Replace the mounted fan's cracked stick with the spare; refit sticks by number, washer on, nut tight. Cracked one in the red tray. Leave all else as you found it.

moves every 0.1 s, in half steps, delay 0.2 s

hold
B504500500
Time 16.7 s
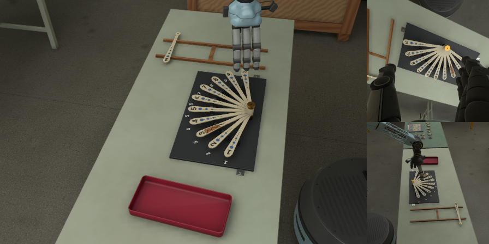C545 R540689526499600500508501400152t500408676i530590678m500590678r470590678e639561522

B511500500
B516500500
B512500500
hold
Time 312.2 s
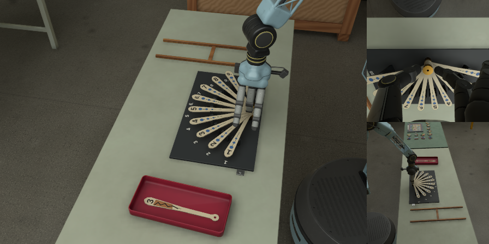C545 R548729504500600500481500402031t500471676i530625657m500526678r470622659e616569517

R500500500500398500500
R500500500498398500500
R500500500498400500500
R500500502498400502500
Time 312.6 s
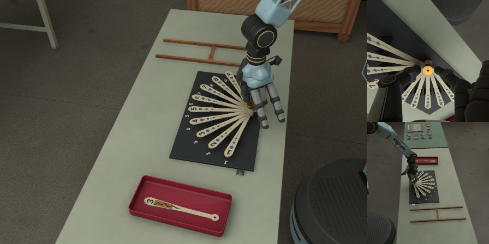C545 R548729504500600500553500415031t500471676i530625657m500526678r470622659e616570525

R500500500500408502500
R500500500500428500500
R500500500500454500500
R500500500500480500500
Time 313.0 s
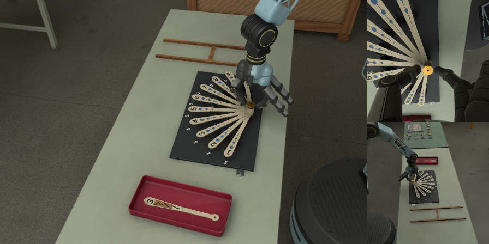C545 R548729504500600500596500471031t500471676i530625657m500526678r470622659e616573535

hold
hold
hold
hold
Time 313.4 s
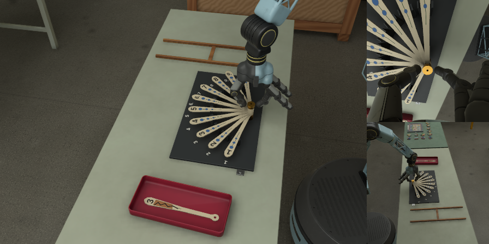C545 R549729504500600501600500492031t500471676i530625657m500526678r470622659e616574538

Rt500504500m500497501r500502498
Rt500505500m500496501
Rt500505500m500495500
Rt500505500m500494500
Rt500501500m500494500
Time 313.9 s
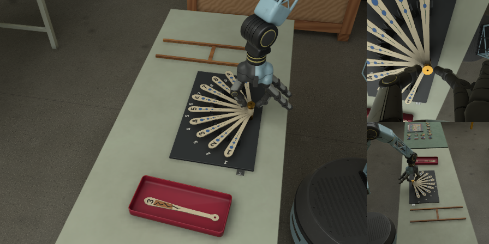C545 R548729504500600501600500492027t500474676i530625657m500524679r470622660e616574538

Rt500507497i500499501m500489496
R500502500t500523490i500496504m500467483r500499500
Rt500536481i500493506m500450467r500496503
Rt500540478i500491507m500446461r500494505
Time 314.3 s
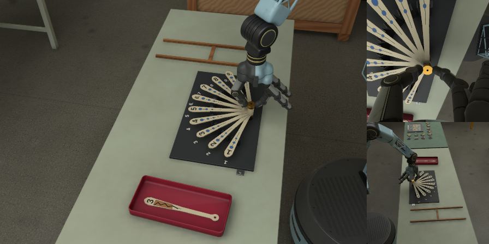C545 R548729504500600501600500491020t500476676i530624657m500520678r470621660e616574538

Ri500491507m500445461r500495504
Ri500494504r500496503
Ri500498502r500496503
R500498500500512500500
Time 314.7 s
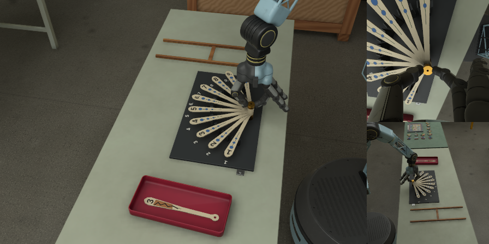C545 R548729504500600500600500491017t500478675i530610669m500519677r470613667e616574538

R500498500500534500500
R500498500500560500500i500499500r500498501
R500498500500586500500i500497502
R500498500500600500500i500496503
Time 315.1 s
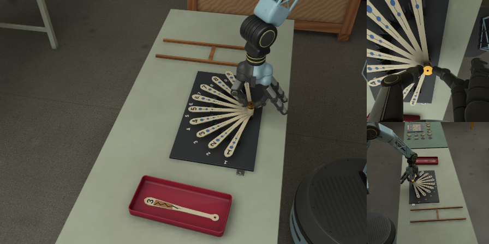C545 R548729504501600500597499475017t500478675i530609670m500519677r470609670e616574536

R500498500502604500500i500495503r500497502
R500500500502604500500i500499500r500496502
R500500500502604500500
R500498500502602500500i500499500r500498501
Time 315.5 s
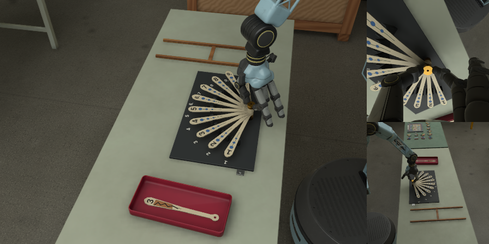C545 R548729504500600500556500417017t500479675i530603673m500519677r470606671e616571528

R500498500502600500500i500496502r500496502
R500500500502600500500i500495503
R500498500500600500500i500495502
R500498500500600500500r500497501
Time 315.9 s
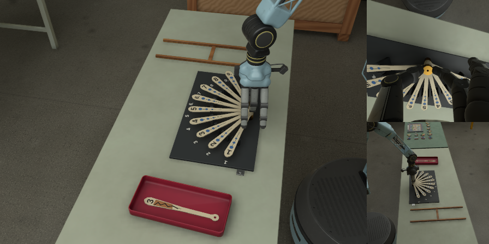C545 R548729504500600500485500401017t500479675i530602673m500519677r470602674e616569518

R500498502502600498500
R500498502502602498500i500497501r500497501
R500498502502602500500r500497501
R500498502502600500500
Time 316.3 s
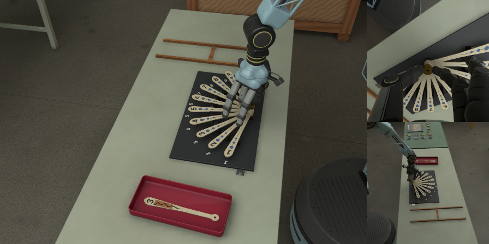C545 R548729504500600499422500437017t500479675i530597675m500519677r470598675e616568510

R500498502502600498500
R500498502502600498500
R500498502502600500500
R502498502502600500500
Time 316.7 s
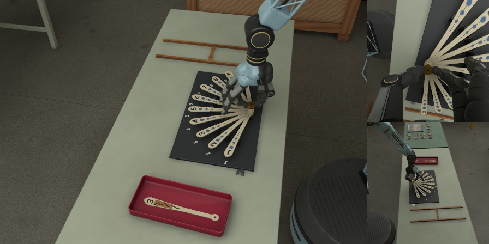C545 R548729504500600500400500506017t500478675i530595676m500519677r470595676e616568502

R502498502502600500500
R502498502500600500500
R502498502500600500500
R502498502500602498500
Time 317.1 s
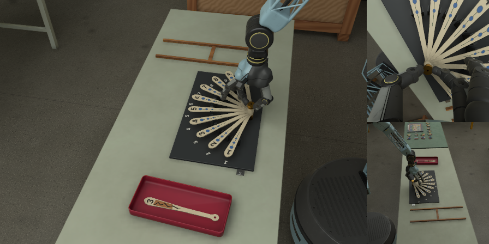C545 R548729504499600500430499572017t500479675i530595676m500519677r470595676e616568494

R502498500500602498500
R502498500502600500500
R502498500502600500500
R502498500500600500500
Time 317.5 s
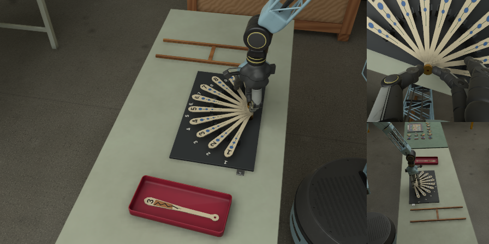C545 R548729504500600500498500600017t500478675i530595676m500519677r470595676e616569486

R502498502500600500500
R502496500500600500500
R502496500500602500500
R502496500500604500500
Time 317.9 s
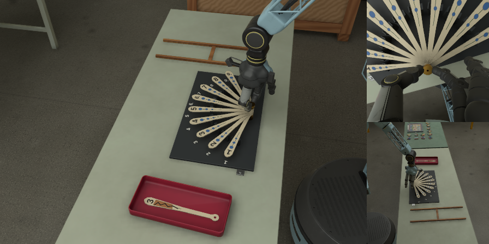C545 R548730504500600500565500576017t500478675i530595676m500519677r470595676e615571476

R502496500502606500500
R500496500502604500500
R500496500502588502500
R500496500500566502500
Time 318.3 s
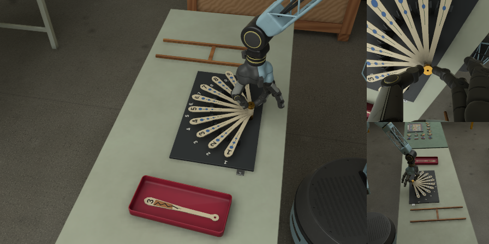C545 R548730504501600500600499509017t500478675i530595676m500519677r470595676e615574466

R500496500500538500500
hold
hold
hold
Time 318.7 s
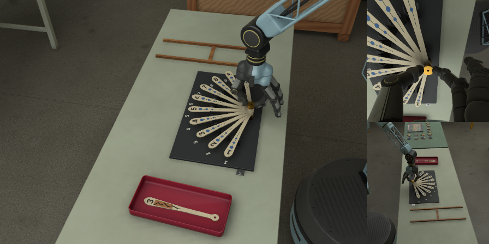C545 R548729504501600500595499470018t500479675i530595676m500520678r470595676e614578458

R500500496t500522490m500465482
Rt500502499m500496499
Rt500499500m500500501
Rm500500499
Rt500500499m500500499
Rt500500499
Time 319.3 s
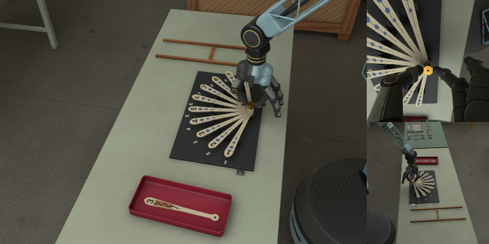C545 R548729504500600500595500469022t500477675i530595676m500522679r470595676e614578458

Rt500497500m500503500
Rt500491500i500514493m500508499r500514493
Rt500489501i500520489m500509500r500520489
Rt500493501i500519488m500505500r500519488
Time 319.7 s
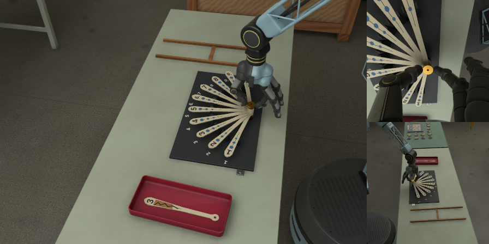C545 R548729503501600500595499469025t500475675i530595676m500524678r470595676e614578458

Rt500498500i500515489r500515489
Rt500501500i500511492r500511492
Ri500507494r500507494
Ri500504497r500503497
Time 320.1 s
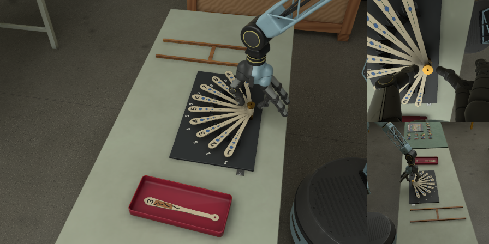C545 R548729503501600500595499469041t500466676i530617663m500531678r470617663e614578458

R500498500r500503497
R500494500r500503497
R500488500
R500484500r500503497
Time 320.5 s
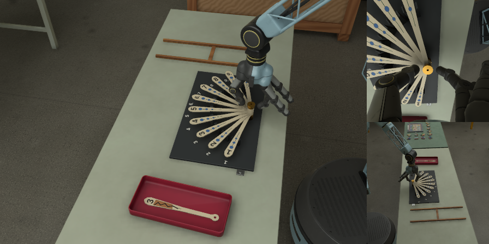C545 R548729503501600500595499469040t500467676i530625657m500531678r470621661e614578458

R500486500r500503497
R502492500500500500500
Rr500503497
Rr500503497
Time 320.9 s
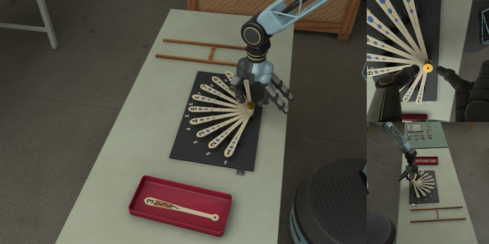C545 R548726504500600500595500469040t500467676i530625657m500531678r470619662e616576458

Rr500506494
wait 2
R500490500t500497500m500503500
R500476500t500493500m500507500
R500456500t500490500m500510500e529488487
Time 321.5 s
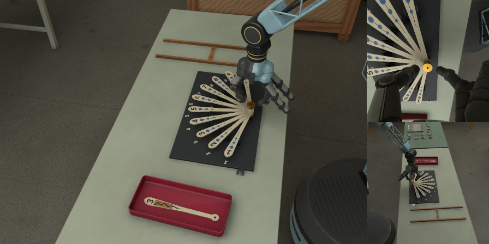C545 R549726504501600500595500469040t500467676i530625657m500531678r470619662e617576458

R498440500t500489500m500511500e537488480
R498434498t500490500m500509500e539490476
R500440500e535494474
R500450500e526502467
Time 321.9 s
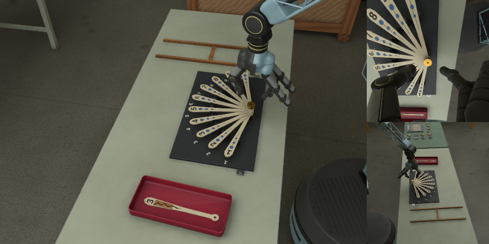C545 R549716503500600500595500469061t500457676i530625657m500542678r470619662e622574456

R500460500m500501500e518508465
R500472500e511504477
R500480500e510498492
R498486502e508496500
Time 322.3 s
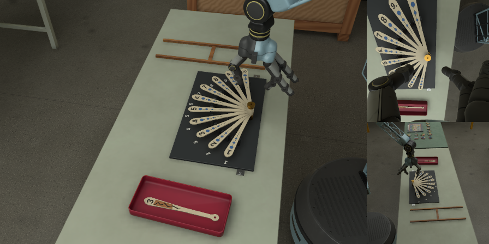C545 R549706503500600500595500469070t500452676i530625657m500545678r470619662e628574450

R498492502e504498500
R500496500
hold
R500500500
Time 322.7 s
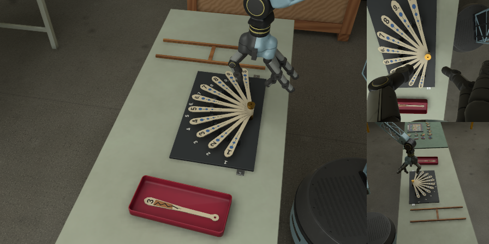C545 R548704504501600500595500469070t500452676i530625657m500545678r470619662e630573449

hold
hold
hold
hold
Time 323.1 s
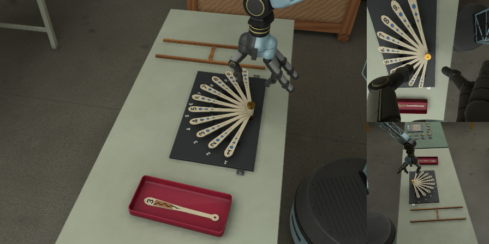C545 R548704503501600500595499469070t500452676i530625657m500545678r470619662e630573449

hold
hold
hold
hold
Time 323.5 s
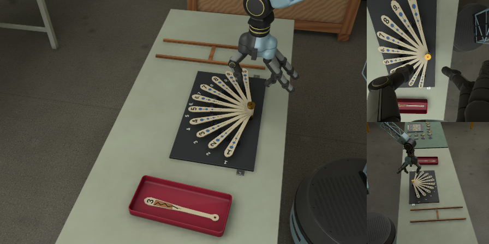C545 R548704503501600500595499469070t500452676i530625657m500545678r470619662e630573449

hold
hold
hold
hold
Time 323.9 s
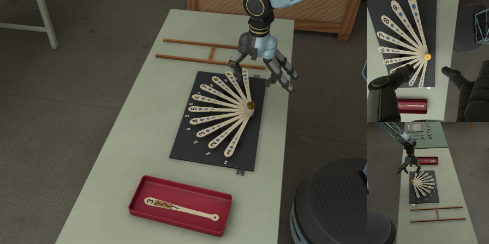C545 R548704503501600500595499469070t500452676i530625657m500545678r470619662e630573449

done
